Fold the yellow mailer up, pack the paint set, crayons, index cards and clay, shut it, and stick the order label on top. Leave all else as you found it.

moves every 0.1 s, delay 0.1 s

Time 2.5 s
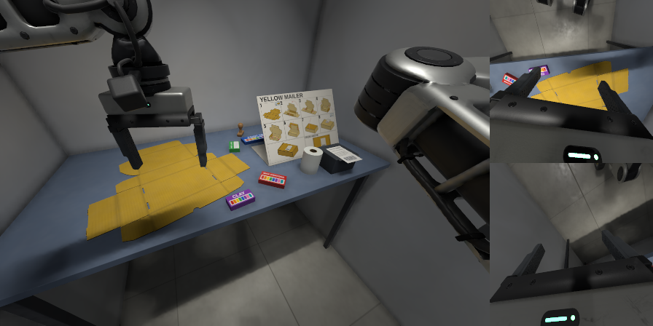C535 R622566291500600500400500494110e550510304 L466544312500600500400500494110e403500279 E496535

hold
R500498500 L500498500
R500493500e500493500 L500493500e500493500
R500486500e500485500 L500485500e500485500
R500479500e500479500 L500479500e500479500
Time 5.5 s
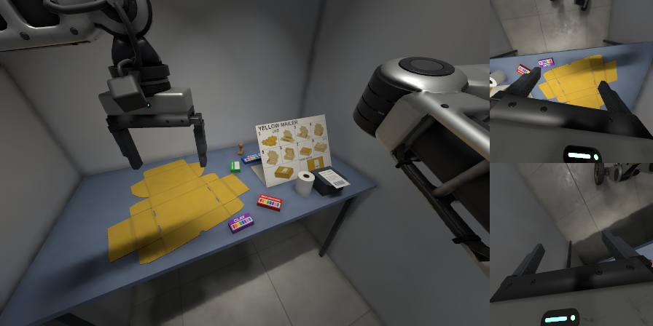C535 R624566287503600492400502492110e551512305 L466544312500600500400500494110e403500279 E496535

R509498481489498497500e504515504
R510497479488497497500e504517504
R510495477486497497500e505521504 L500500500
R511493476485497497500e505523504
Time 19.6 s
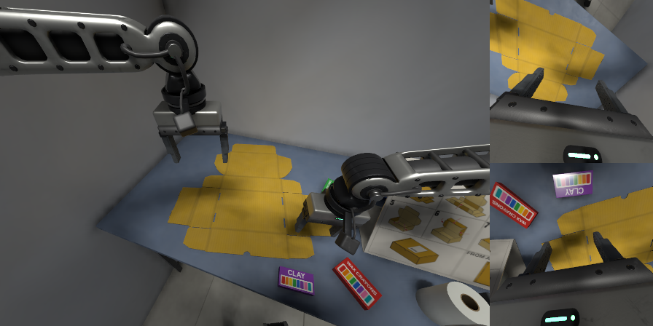C544 R546605294492600501401491510080e617528277 L476567319499600499400499500100e411506291 E496545

L518542509501503500500
L518543509500503500500
L518542509500504499500
L518542508501504499500
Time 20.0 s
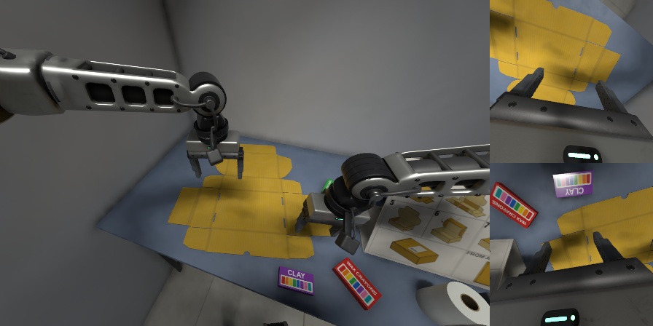C544 R546605294492600501401491510080e617528277 L484585323500600499400500504100e419516297 E496545

L518542508501503500500
L517540508500502500500
R500500500 L510524505500502500500
L503508502
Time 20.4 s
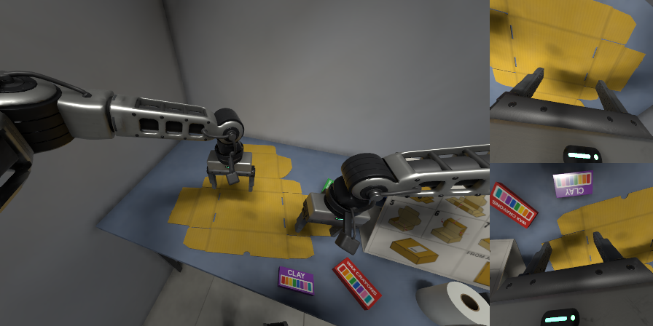C544 R546605294492600501401491510080e617528277 L492603327500600499400500509100e428527301 E496545

hold
hold
R499518502 L499523501
R499535503 L498546502500499500500e508522501
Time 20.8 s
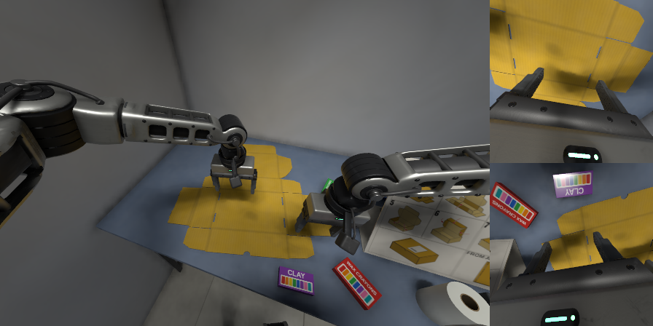C544 R546605294491600501401491510080e617528277 L493605327500600500401500510100e430528301 E496545

R499542503500499500500 L498556502
R498538503 L499552503
R499524501 L499541501
R500508500 L499527500
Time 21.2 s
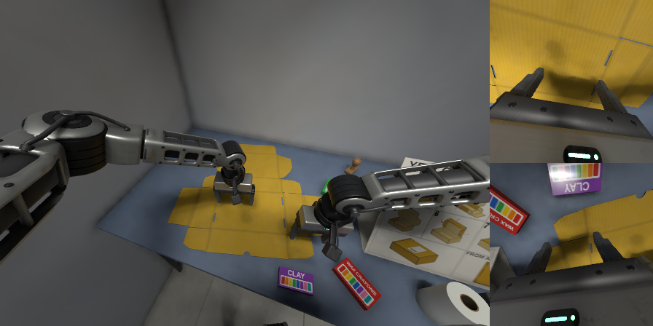C544 R545621295492600501401492509080e614535282 L492627328500600499400500509100e434540301 E496545

R500500500 L500517500
L500512500
L500510500
hold
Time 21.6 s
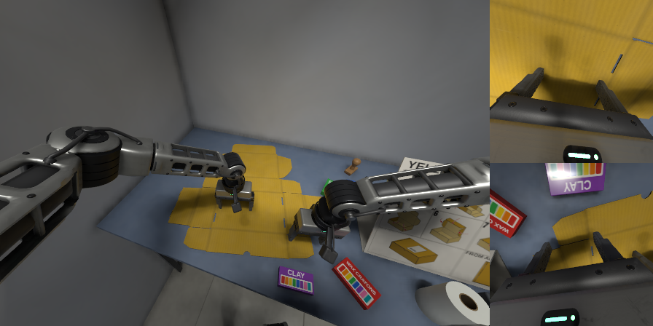C544 R545623296492600501401491509080e613536283 L492634329500600500400500509100e436545301 E496545

hold
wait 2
R500500502
R500500503
hold
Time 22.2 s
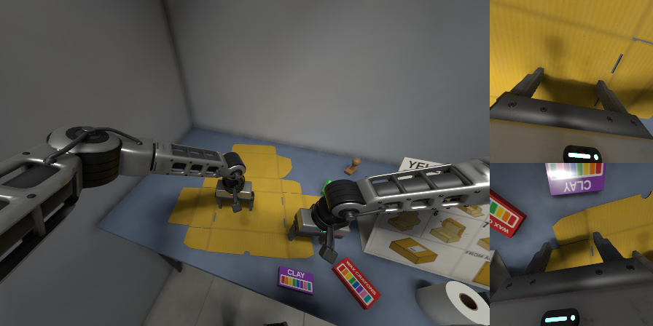C544 R545623296492600501401491509080e613536283 L492634329500600500400500509100e436545301 E496545

hold
hold
R501518501
R501534501 L500509500
R500531501e492512508
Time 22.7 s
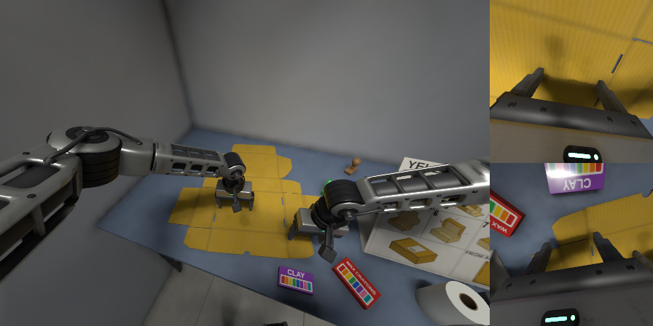C544 R545625296492600501401491509080e613537284 L492634329500600500400500509100e436545301 E496545

R499517502
R496507502
R493503502
R491503502
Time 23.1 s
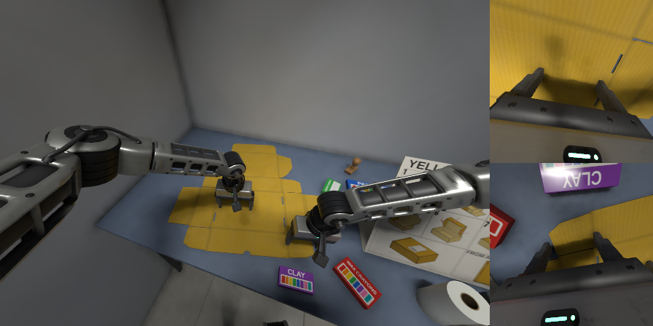C544 R545633296493600501401492509081e610540287 L492633329500600500400500509100e435544301 E496545

R491502502
R492499502
R494496502
R493490502500500504500
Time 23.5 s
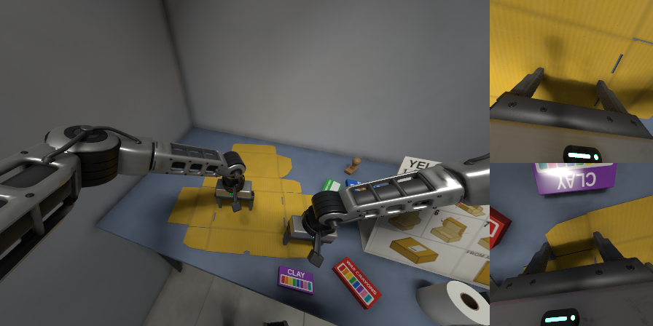C544 R543633296494600501401494510081e607541288 L492633329500600500400500509100e435544301 E496545

R492484503501500504500 L500509499
R489480503501499504500
R486478503501499505500
R481477504
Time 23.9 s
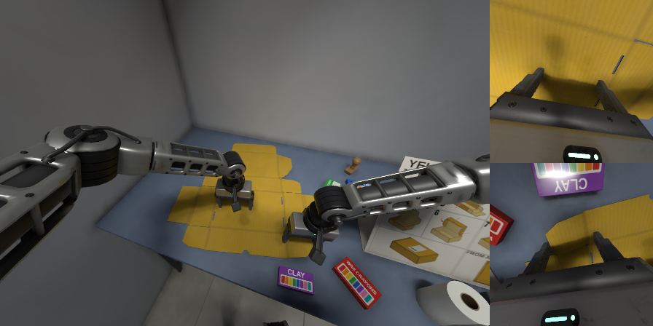C544 R541628296491600501401491510081e609539287 L492633329500600500400500510100e435544301 E496545

R478478504501500504489
R474480505501499505500
R472484505501499506485
R471491505501499507500
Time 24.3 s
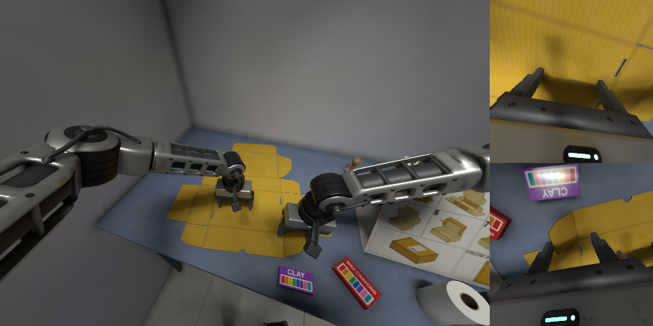C544 R536619297489599501401489510071e607535290 L492633329500600500400500510100e435544301 E496545

R471502505500499507485
R474511504500499507500e485507511
R477519503500500507488e488513508
R484527503500500506500e492518504
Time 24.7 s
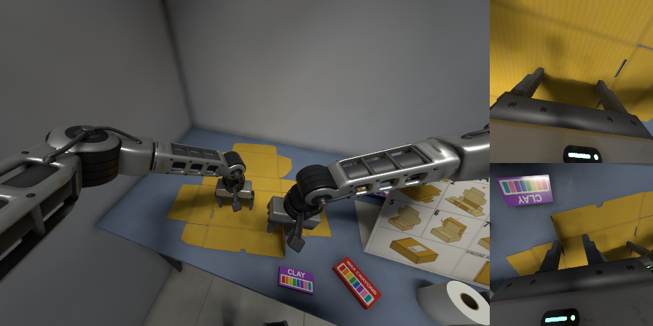C544 R523614298481598502402481509041e601535295 L492634329500600501400500510100e436544301 E496545

R490531501500500506500
R491525501501500508500
R495523501500500508500
R499519501500500506500
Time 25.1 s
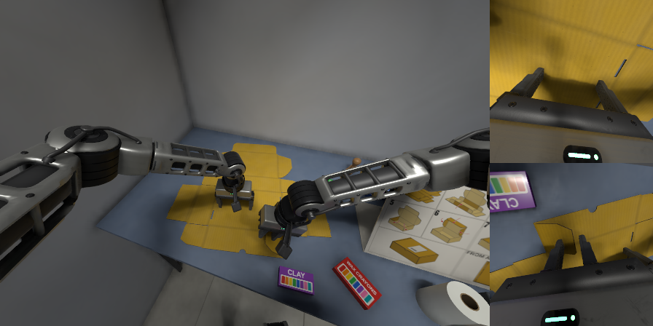C544 R517625299472596503405471509030e598543296 L492634329500600500400500510100e436544301 E496545

R500511501
R502496501500500499500
R505482501500500495510
R511472500499500491500
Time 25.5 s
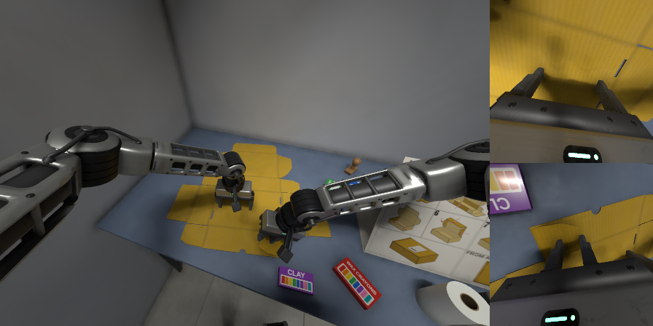C544 R517629299468595503406467509030e599546294 L492634329500600500400500510100e435544301 E496545

R517469499499500489530
R520471499499500489500
R522475500499500491540
R525479507499500494538
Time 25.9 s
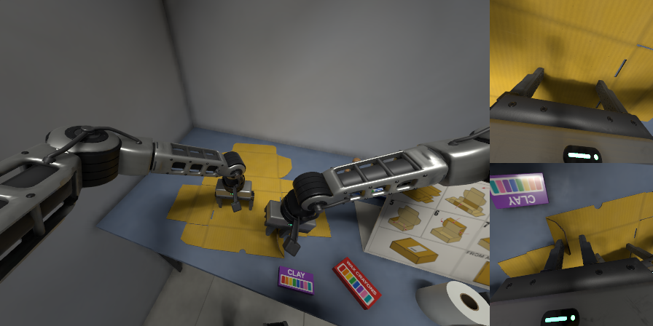C544 R523617298481598502402481509042e601537295 L492634329500600500400500510100e436544301 E496545

R528484515499500497500
R533492520499500498500e521488481
R537499523e521491479
R539502525500500498500
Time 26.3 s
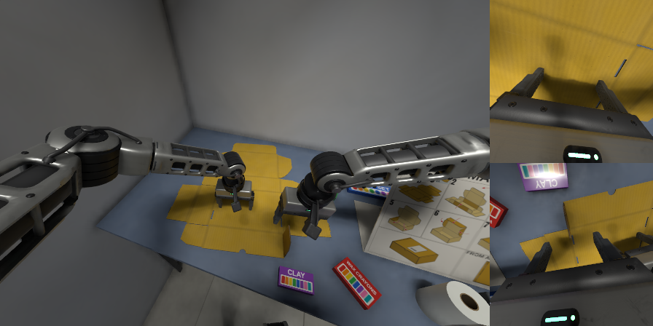C544 R535610303487599501401487509080e609531288 L492634329500600500400500510100e435544301 E496545

R540502525
R539502525500500498500
R539503525
R538506524500500498500
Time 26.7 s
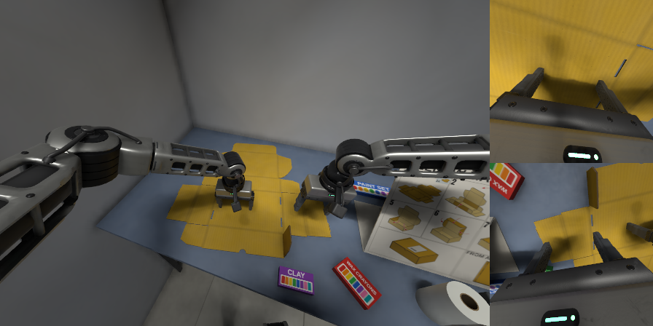C544 R552610313489599501401489509080e616529279 L492634329500600500400500510100e435544301 E496545

R535512521
R523525515
R510535507
R502527502
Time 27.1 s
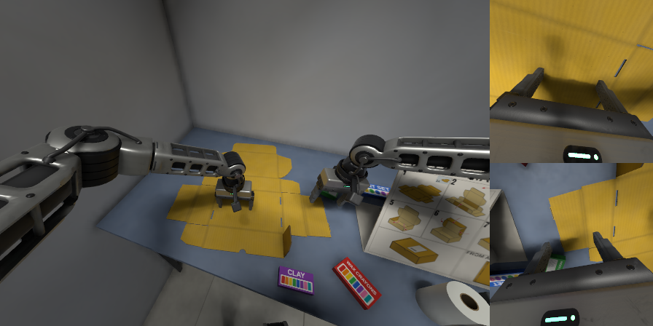C544 R566616322491600501401491509080e619531276 L492634329500600500400500510100e435544301 E496545

hold
hold
hold
hold
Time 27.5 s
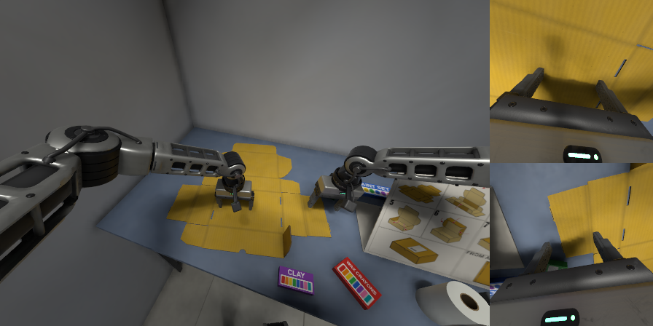C544 R567622322491600501401491509080e618533277 L492634329500600500400500510100e436544301 E496545

R496518499499502500500e493502510
R492534498499504500500e488511515
R494530499e491513510
R498518499e495508505
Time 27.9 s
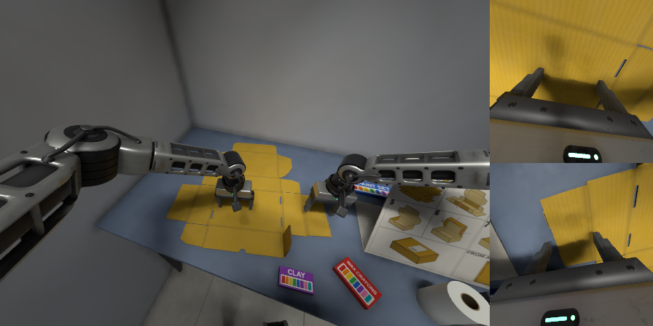C544 R565631321491600501401491513080e615535281 L492634329500600500400500510100e435544301 E496545

R496508501
R493503502
R491503502
R490502501
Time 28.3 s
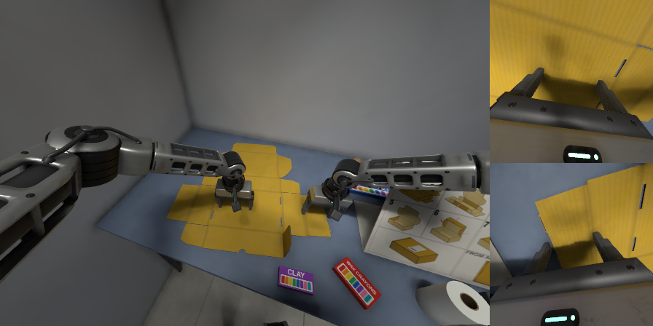C544 R564633321493600501401493513080e613537283 L492634329500600500400500510100e435544301 E496545

R491499501
R494496501
R492490501
R491485501501500504500
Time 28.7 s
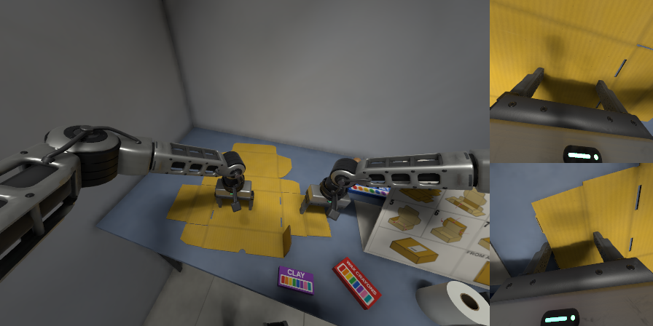C544 R562632321493600501401493513081e612537284 L492634329500600500400500510100e435544301 E496545

R488482502501500505500
R485480502500500505500
R479478503500499505500
R476478503501499505489
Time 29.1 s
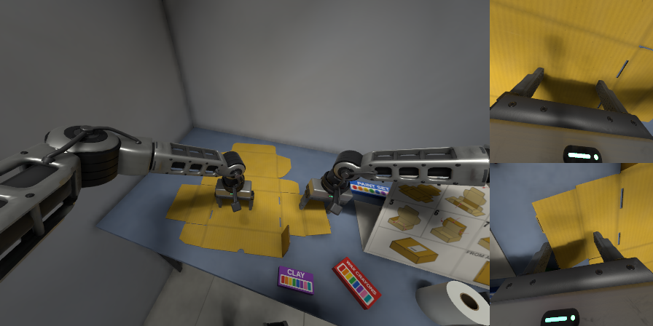C544 R560625322490599501401490513081e614535282 L492634329500600500400500510100e435544301 E496545

R473481504
R471485504500500505483
R472492504500500506500
R473501503500500507485e492501509
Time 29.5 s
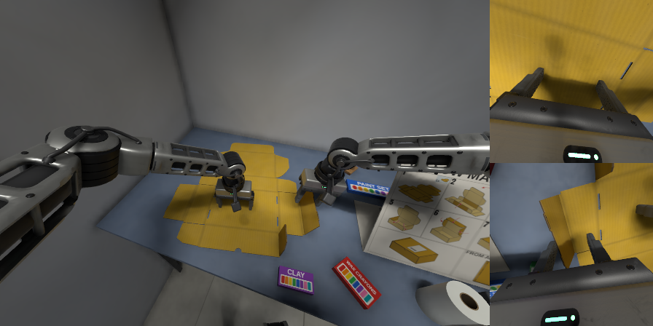C544 R550616323487599502402486513057e612532285 L492634329500600500400500510100e435544301 E496545

R475509503501499507500
R478516503501500507488
R484523502500500507500
R489527502500500507500
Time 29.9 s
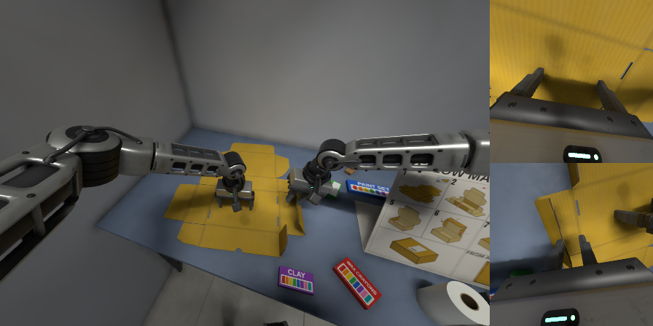C544 R540618324478597503403477513030e609533289 L492634329500600500400500510100e436544301 E496545

R490525502501500508500
R493522501501500507500
R496518501501500505500
R499512501
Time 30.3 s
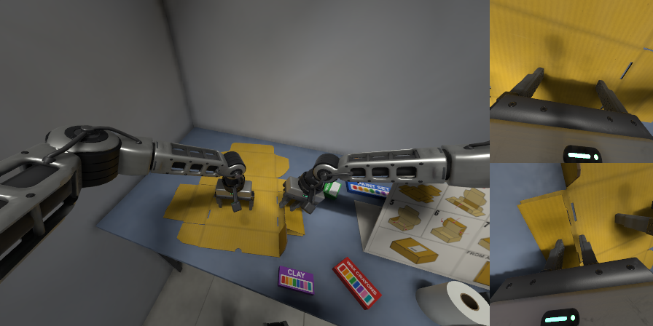C544 R537628325468595504406468512030e607540289 L492634329500600500400500510100e436544301 E496545

R503498501500500499500
R507484500499500495510
R513474499499500491500
R517469499499500489520e504477499
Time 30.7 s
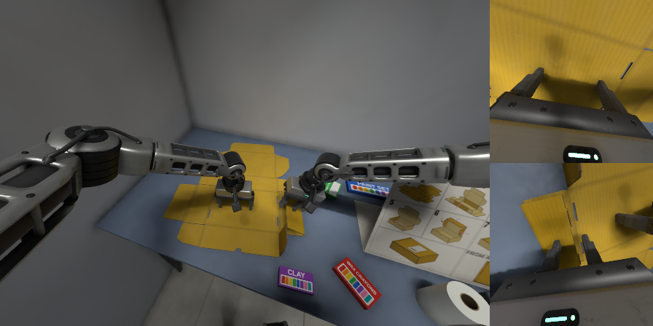C544 R538625324472596504405471512040e607539289 L492634329500600500400500510100e436544301 E496545

R520470499498500489500
R520474501498500491520
R514479513499500494500
R507484528
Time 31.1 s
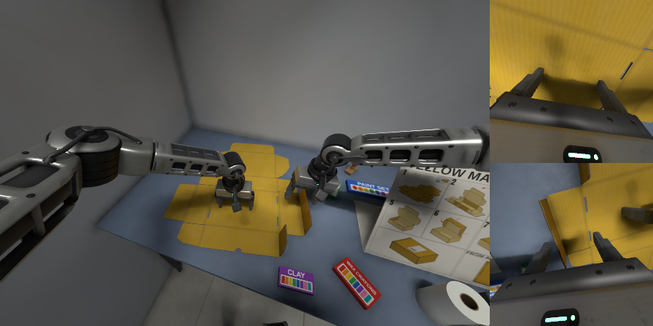C544 R546613324485599502402485513080e610531287 L492634329500600500400500510100e436544301 E496545

R503492540499500497500
R504501545499500497500
R504507545500500497500
R504513542500500498500
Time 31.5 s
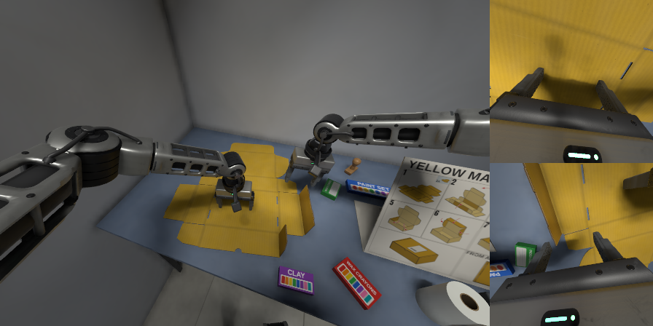C544 R548611341489599501401489513080e604530293 L492634329500600500400500510100e436544301 E496545

R502526528
R501536513
R501527504
R500511502
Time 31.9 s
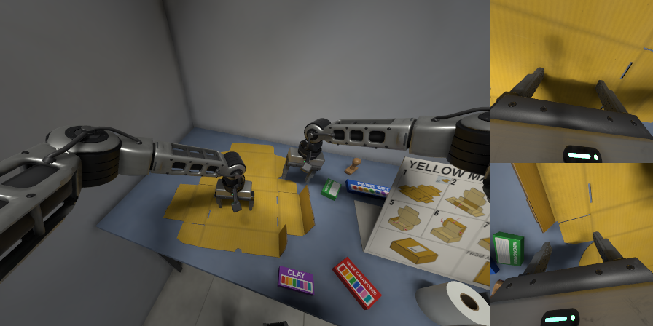C544 R549621351491600501401491513080e595536299 L492634329500600500400500510100e436544301 E496545

R500502501
R501501501500500499500
R501501501
hold
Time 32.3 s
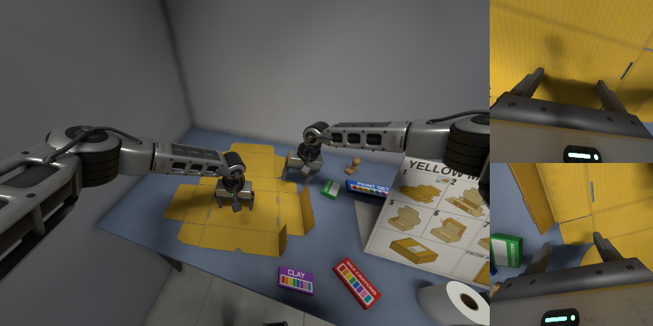C544 R549622351492600501401491513080e595538299 L492634329500600500400500510100e436544301 E496545

hold
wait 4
R494519502e490507505
R489534503e483516507
R491531502e485516505
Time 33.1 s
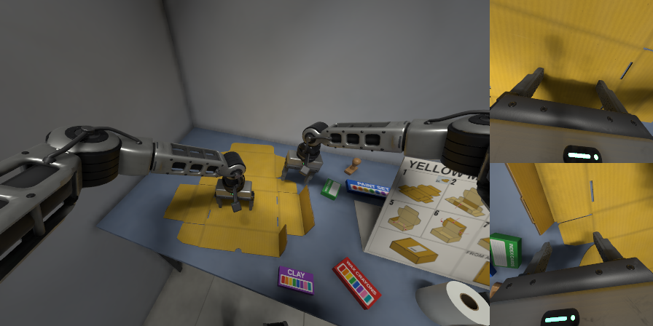C544 R548625351492600501401491513080e593539300 L492634329500600500400500510100e435544301 E496545

R496518501
R496508501
R493504501
R491503501
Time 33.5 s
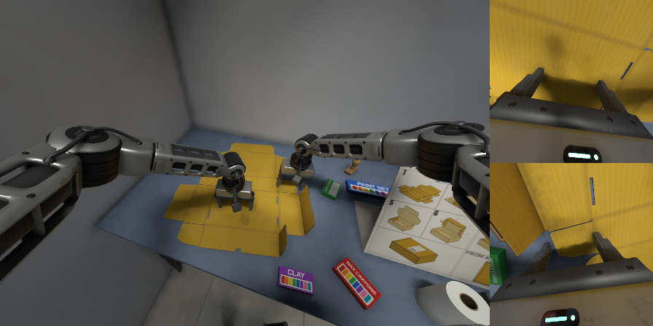C544 R546634352492600501401492513080e588544302 L492634329500600500400500510100e436544301 E496545

R489502501
R493500501
R495497501
R494490501500500503500
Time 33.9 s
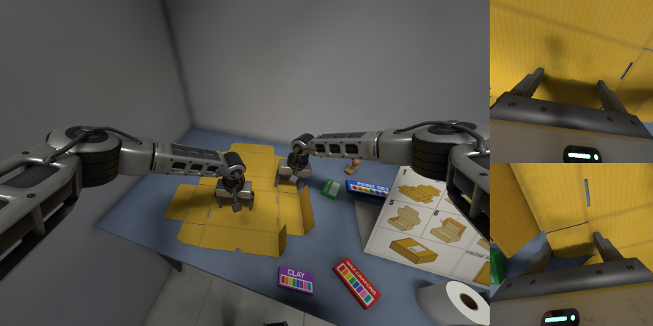C544 R544634352493600501401493513080e586544302 L492634329500600500400500510100e435544301 E496545

R492485501500500504500
R488481502501500504500
R484478502501500504500
R479477502500500505500
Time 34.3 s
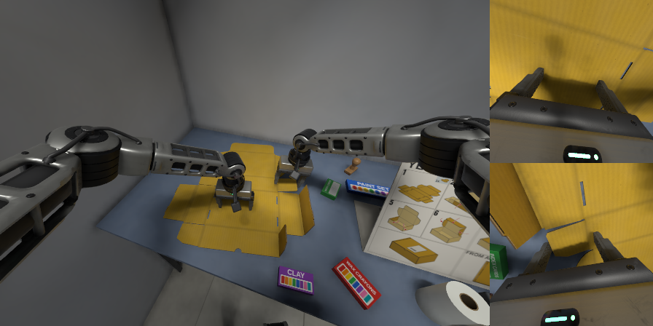C544 R543628352491600502401491513081e588541302 L492634329500600500400500510100e435544301 E496545

R475478502500499505489
R471482502500499505500
R469487502499500505485
R469495502500500506500
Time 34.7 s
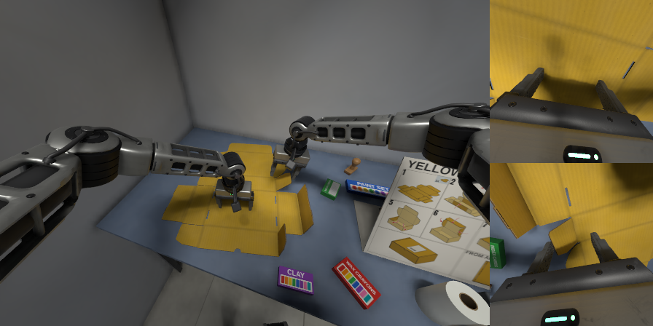C544 R536618354488599503402488512071e587536303 L492634329500600500400500509099e435544301 E496545

R471504502500500506485
R474513502500500507500
R478519502500500507489
R484526502500500506500
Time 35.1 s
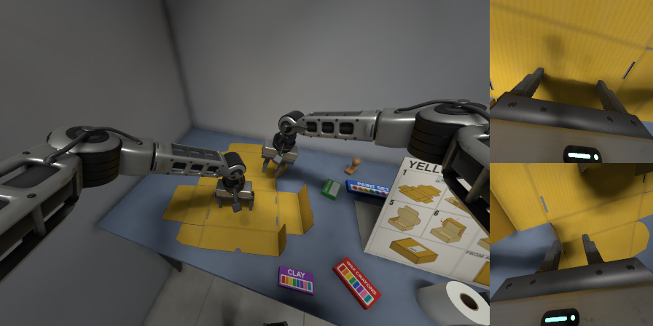C544 R524615355481598503403480513041e582537305 L492634329500600500400500509099e436544301 E496545

R488529502500500507500
R490524502501500508500
R495523501501500507500
R498519501501500505500
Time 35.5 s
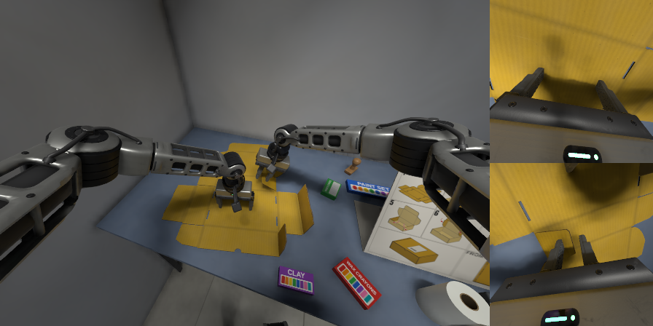C544 R518625355471596503405471512030e579545305 L492634329500600500400500509099e436544301 E496545

R500513501
R503497501500500499500
R506482501499500495510e502482504 L500505499
R512473500499500491500 L498488501
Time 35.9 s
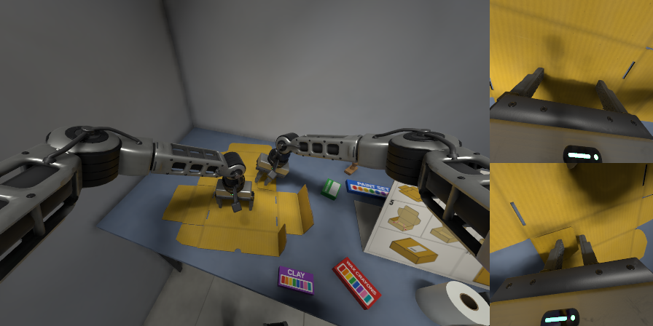C544 R518629355468595504406467512030e580548304 L492634329500600500400500509099e436544301 E496545

R517470499499500489527 L495470505500500499480
R520470497499500490500 L485469518501500498500
R518473494498500491540 L473483529500501498500
R507479484498500492500 L467494537499501497500
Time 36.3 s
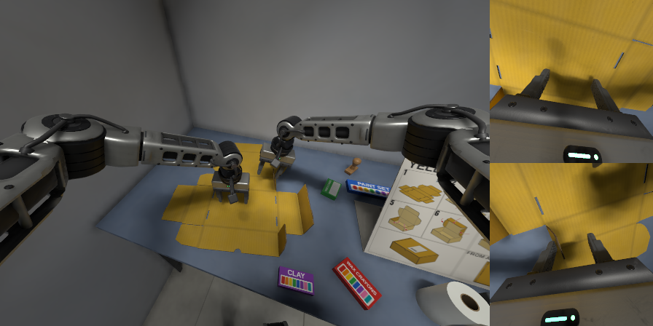C544 R523618354480598503403479513060e582537305 L490626330501600500400501510079e431539301 E496545

R493484470499500493500 L466498539499501497500
R485492458499500492500 L466499538500501497500
R483501454499500492500 L466499537500501497500
R482517459499500494500e486499506 L466499538500501498500
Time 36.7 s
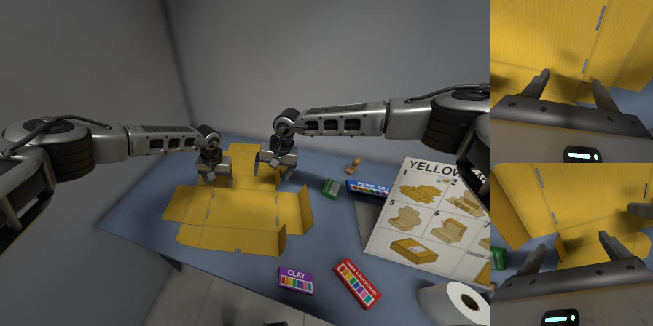C544 R523610342493600501401493513100e584530305 L475623348506600499401506511079e426541300 E496545

R484531468499500495500 L470499536500501498500
R487543479 L482500522
R490548489 L493500507
R494540496
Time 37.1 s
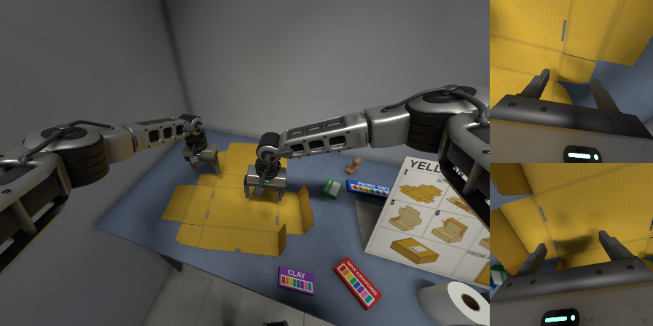C544 R516621328500600500401500513100e577533307 L463622361509600498401509512079e430544300 E496545

R498527499
R500517500
R500513500
L500501501
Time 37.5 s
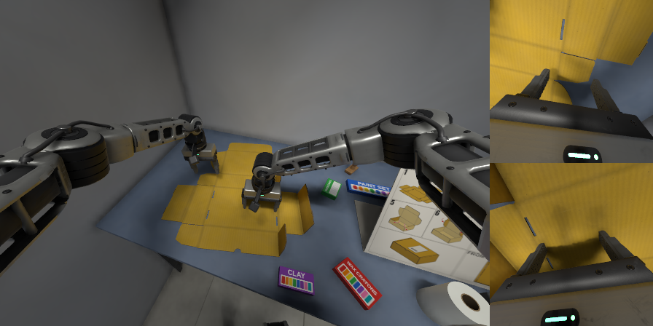C544 R515633327500600500401500513099e573541307 L463622362509600499401509512079e430544300 E496545

R501511500
hold
hold
hold
hold
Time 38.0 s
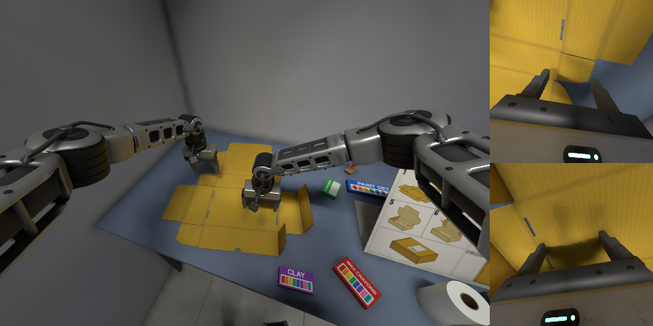C544 R515634328500600500401500513099e573541308 L463622362509600499401509512079e430544301 E496545

L500502502
hold
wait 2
R501509500 L497518500
R501508500 L494534499500499500500
